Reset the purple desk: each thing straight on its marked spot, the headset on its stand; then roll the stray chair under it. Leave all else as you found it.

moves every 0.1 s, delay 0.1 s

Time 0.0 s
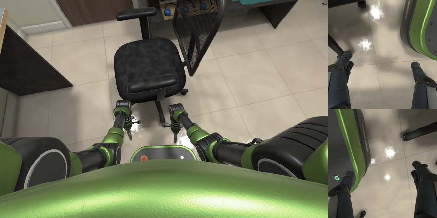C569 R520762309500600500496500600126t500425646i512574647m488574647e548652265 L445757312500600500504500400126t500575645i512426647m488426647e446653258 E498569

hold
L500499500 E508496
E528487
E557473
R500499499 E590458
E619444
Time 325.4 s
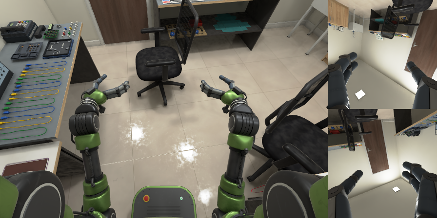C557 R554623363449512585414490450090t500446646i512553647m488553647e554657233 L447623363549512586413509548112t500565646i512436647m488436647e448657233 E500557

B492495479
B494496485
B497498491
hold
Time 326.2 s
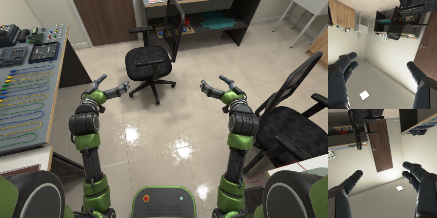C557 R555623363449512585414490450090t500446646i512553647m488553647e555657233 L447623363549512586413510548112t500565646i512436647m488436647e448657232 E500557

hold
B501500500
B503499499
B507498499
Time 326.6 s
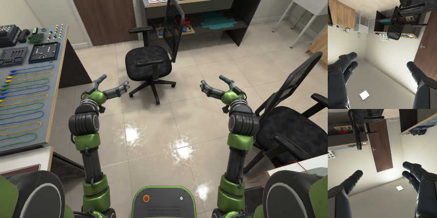C557 R555623363449512585414490450090t500446646i512553647m488553647e555657233 L447623363549512586413510548112t500565646i512436647m488436647e448657233 E500557

B510497499
B514497498
B516496497
B520495497
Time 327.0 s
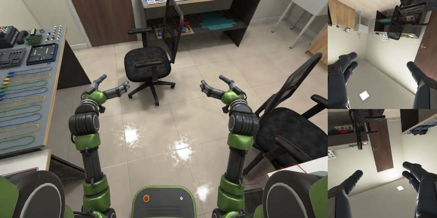C557 R555623363449512585414490450090t500446646i512553647m488553647e555657233 L447623363549512586413510548112t500565646i512436647m488436647e448657233 E500557

B522494497
B526494496
B528493495
B531492495
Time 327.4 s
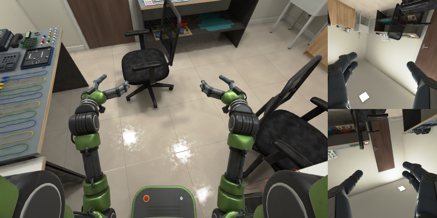C557 R555623363449512585414490450090t500446646i512553647m488553647e555657233 L447623363549512586413510549112t500565646i512436647m488436647e448657233 E500557

B534491495
B537490494
B540490493
B542489493
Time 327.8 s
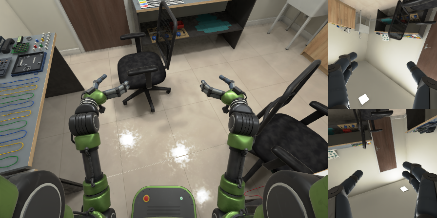C557 R555623363449512585414490450090t500446646i512553647m488553647e555657233 L447623363549512586413510549112t500565646i512436647m488436647e448657233 E500557

B545488493
B547487493
B549487492
B551487492
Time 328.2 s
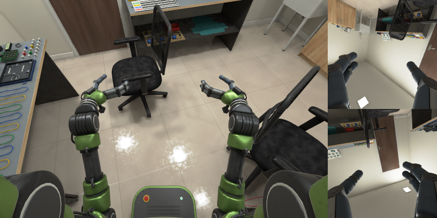C557 R555623363449512585414490450090t500446646i512553647m488553647e554657231 L447623363549512586413510549112t500565646i512436647m488436647e448657230 E500557

B554486492
B557486491
B558485491
B560484490
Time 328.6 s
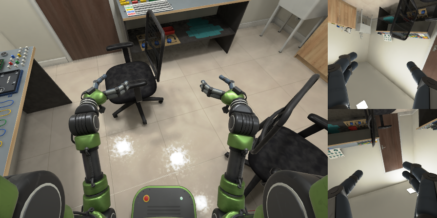C557 R555623363449512585414490450090t500446646i512553647m488553647e554657230 L447623363549512586413510549112t500565646i512436647m488436647e448657230 E500557

B562483490
B563483490
B564483490
B566483490
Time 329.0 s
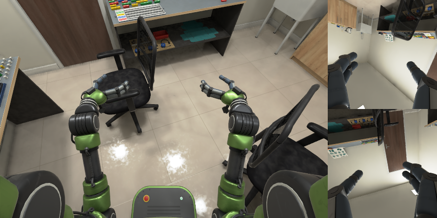C557 R555623363449512585414490450090t500446646i512553647m488553647e555657233 L447623363549512586413510548112t500565646i512436647m488436647e448657232 E500557

B568483489
B569482489
B570482489
B570481489
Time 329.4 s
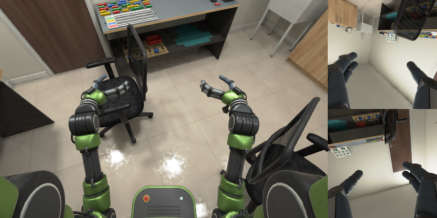C557 R555623363449512585414490450090t500446646i512553647m488553647e554657229 L447623363549512586413510548112t500565646i512436647m488436647e447657229 E500557

B571481489
B572481489
B573481488
B572481488
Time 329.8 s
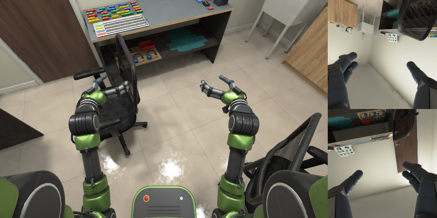C557 R555623363449512585414490450090t500446646i512553647m488553647e555657233 L447623363549512586413510548112t500565646i512436647m488436647e448657233 E500557

B573481488
B573481489
B573481489
B572481489
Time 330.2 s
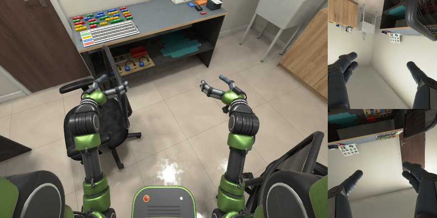C557 R555623363449512585414490450090t500446646i512553647m488553647e554657229 L447623363549512586413510548112t500565646i512436647m488436647e447657228 E500557

B572481488
B572481488
B571481489
B570481489
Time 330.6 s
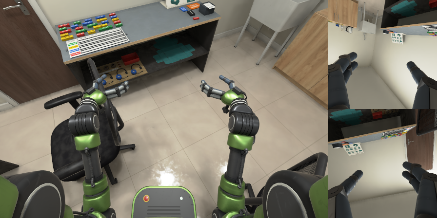C557 R555623363449512585414490450090t500446646i512553647m488553647e554657229 L447623363549512586413510548112t500565646i512436647m488436647e447657228 E500557

B570481489
B569482489
B567483489
B566483490
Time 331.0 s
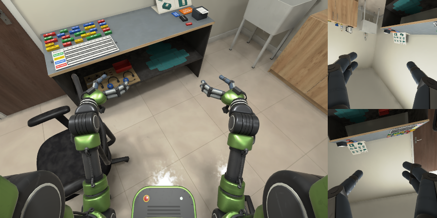C557 R555623363449512585414490450090t500446646i512553647m488553647e554657229 L447623363549512586413510548112t500565646i512436647m488436647e447657228 E500557

B565483490
B563483490
B561484490
B560484491
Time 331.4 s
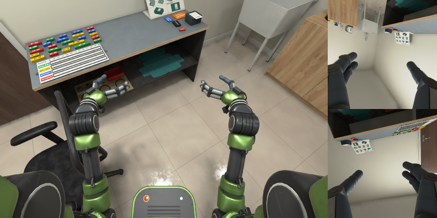C557 R555623363449512585414490450090t500446646i512553647m488553647e554657229 L447623362549512586413510548112t500565646i512436647m488436647e447657229 E500557

B558485491
B556485491
B554486491
B552486492
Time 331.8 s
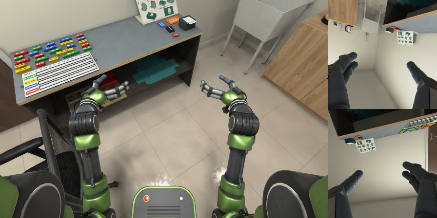C557 R555623363449512585414490450090t500446646i512553647m488553647e555657232 L447623363549512586413510548112t500565646i512436647m488436647e448657232 E500557

B549487492
B546488493
B544489493
B542489493
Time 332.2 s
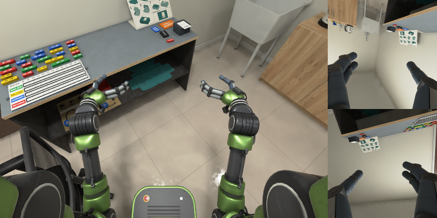C557 R555623363449512585414490450090t500446646i512553647m488553647e554657230 L447623362549512586413510548112t500565646i512436647m488436647e447657229 E500557

B540490493
B537491494
B534491495
B531492496
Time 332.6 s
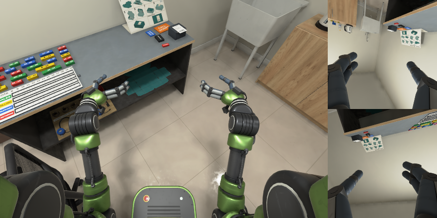C557 R555623363449512585414490450090t500446646i512553647m488553647e554657230 L447623362549512586413510548112t500565646i512436647m488436647e448657230 E500557

B528493496
B525494496
B522494496
B519495497
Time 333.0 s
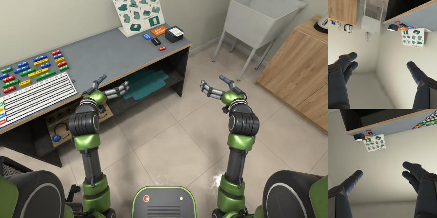C557 R555623363449512585414490450090t500446646i512553647m488553647e555657232 L447623362549512586413510548112t500565646i512436647m488436647e448657232 E500557

B516496497
B513497498
B509497498
B506498499
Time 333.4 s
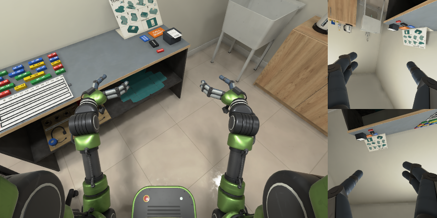C557 R555623363449512585414490450090t500446646i512553647m488553647e555657232 L447623362549512586413510548112t500565646i512436647m488436647e448657231 E500557

hold
hold
hold
hold
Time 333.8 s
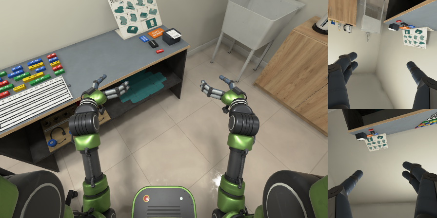C557 R555623363449512585414490450090t500446646i512553647m488553647e555657232 L447623362549512586413510548112t500565646i512436647m488436647e448657232 E500557

B501499503
B503497508
B504495514
B506494519
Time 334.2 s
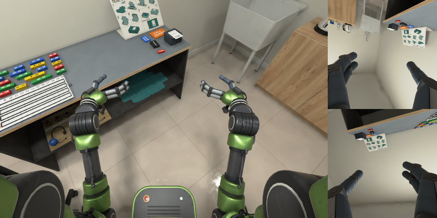C557 R555623363449512585414490450090t500446646i512553647m488553647e555657233 L447623363549512586413510549112t500565646i512436647m488436647e448657233 E500557

B507492524
B509490529
B510488534
B512487540
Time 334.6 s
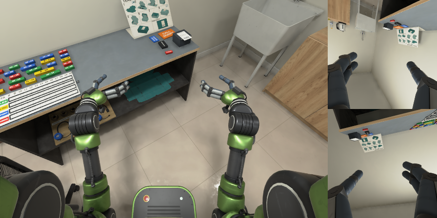C557 R555623363449512585414490450090t500446646i512553647m488553647e555657233 L447623363549512586413510549112t500565646i512436647m488436647e448657233 E500557

B514485545
B515484549
B517482553
B518481558
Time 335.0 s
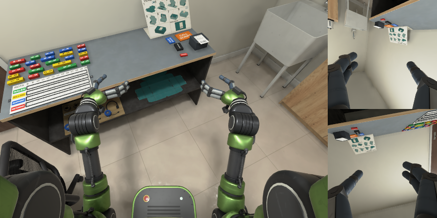C557 R555623363449512585414490450090t500446646i512553647m488553647e554657231 L447623363549512586413510549112t500565646i512436647m488436647e447657233 E500557

B520479563
B520479567
B522477570
B523476573
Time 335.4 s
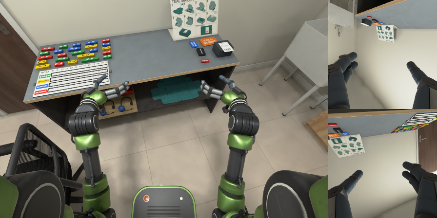C557 R555623363449512585414490450090t500446646i512553647m488553647e554657231 L447623363549512586413510549112t500565646i512436647m488436647e447657233 E500557

B524475576
B525475579
B526474582
B527473584
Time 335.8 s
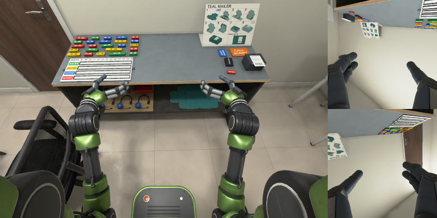C557 R555623363449512585414490450090t500446646i512553647m488553647e554657230 L447623363549512586413509549112t500565646i512436647m488436647e447657233 E500557

B527473586
B528472587
B528472589
B529471590
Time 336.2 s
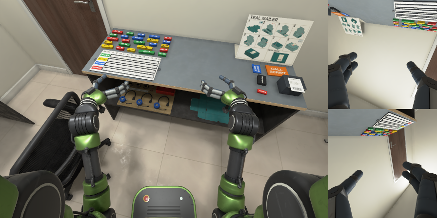C557 R555623363449512585414490450090t500446646i512553647m488553647e553657230 L447623363549512586413510549112t500565646i512436647m488436647e447657233 E500557

B529471590
B529471590
B528472591
B529472591
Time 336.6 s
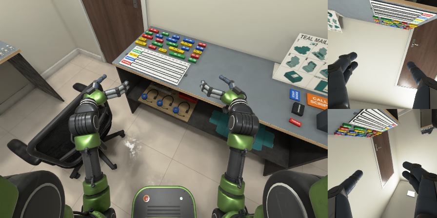C557 R554623363449512585414490450090t500446646i512553647m488553647e554657233 L447623363549512586413509549112t500565646i512436647m488436647e448657233 E500557

B529471590
B528471588
B527472587
B527473586
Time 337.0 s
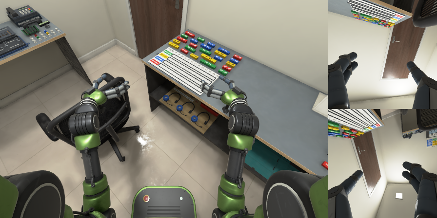C557 R554623363449512585414490450090t500446646i512553647m488553647e555657233 L447623363549512586413509549112t500565646i512436647m488436647e448657232 E500557

B527473584
B526474581
B525475578
B524476576
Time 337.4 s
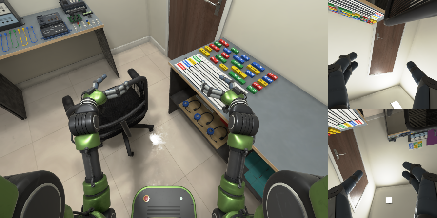C557 R555623363449512585414490450090t500446646i512553647m488553647e555657233 L447623363549512586413510549112t500565646i512436647m488436647e448657232 E500557

B523477573
B521478569
B520479565
B519480562
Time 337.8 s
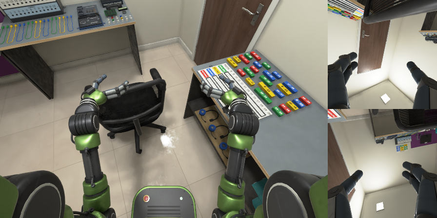C557 R555623363449512585414490450090t500446646i512553647m488553647e554657230 L447623363549512586413510549112t500565646i512436647m488436647e447657233 E500557

B518481558
B516482553
B515484548
B513485544
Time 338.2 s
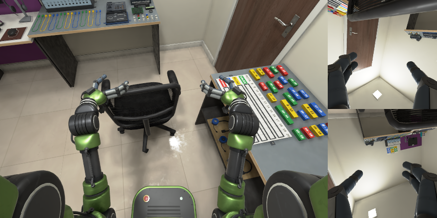C557 R555623363449512585414490450090t500446646i512553647m488553647e555657233 L447623363549512586413510549112t500565646i512436647m488436647e448657232 E500557

B512487539
B510489534
B509491528
B507492523
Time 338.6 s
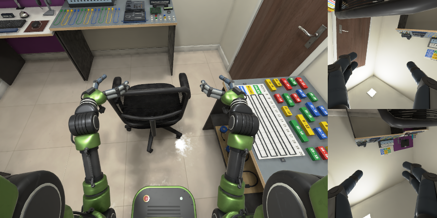C557 R555623363449512585414490450090t500446646i512553647m488553647e555657232 L447623363549512586413510549112t500565646i512436647m488436647e448657232 E500557

B505494518
B503496513
B502498507
hold
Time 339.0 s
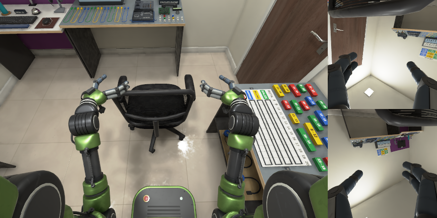C557 R555623363449512585414490450090t500446646i512553647m488553647e555657232 L447623362549512586413510549112t500565646i512436647m488436647e448657232 E500557

hold
hold
B503501500
B512503501
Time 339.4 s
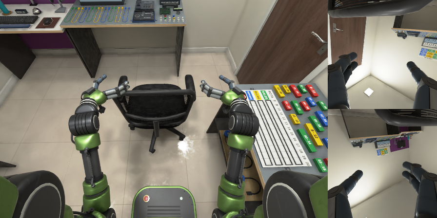C557 R555623363449512585414490450090t500446646i512553647m488553647e555657233 L447623363549512586413510549112t500565646i512436647m488436647e448657232 E500557

B526507503
B540511504
B550514504
B554516505
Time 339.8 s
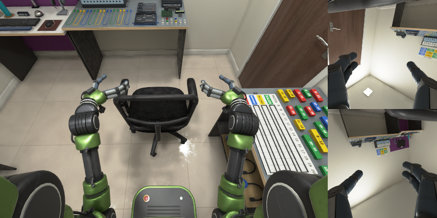C557 R554623364449511585414490450090t500446646i512553647m488553647e555657232 L447622364549512586413509548112t500565646i512436647m488436647e448658232 E500557

B552516505
B545513504
B535510503
B521506502
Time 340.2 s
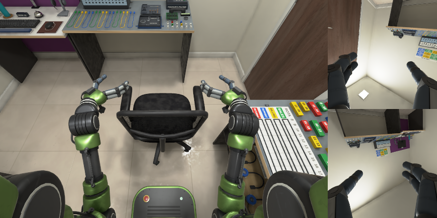C558 R555624362449512585414490450090t500446646i512553647m488553647e556657229 L447624362549513586413510549112t500565646i512436647m488436647e449657229 E500557

hold
hold
hold
hold
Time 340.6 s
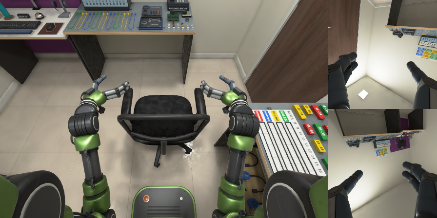C557 R555623362449512585414490450090t500446646i512553647m488553647e555657232 L447623362549512586413509549112t500565646i512436647m488436647e448657232 E500557

hold
hold
hold
hold
